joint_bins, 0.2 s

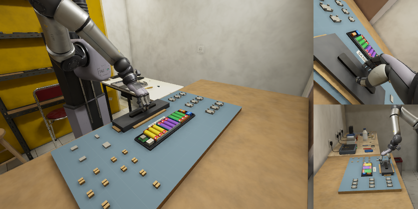R joints 140 27 29 135 -121 -52 126, 427 -102 65, -1 2 -100, 96 -26 -1, 30, tips 13 18 105, 18 61 106, 3 61 105, -11 61 102. Torso joints 755. Base. Camera 745 -580 350, -42 80 -44, 89 45 -4

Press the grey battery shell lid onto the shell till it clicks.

145 131 131 134 147 128 116 171 128 123 128 128 133 128 128 134 127 128 133 128 128 128 128 128
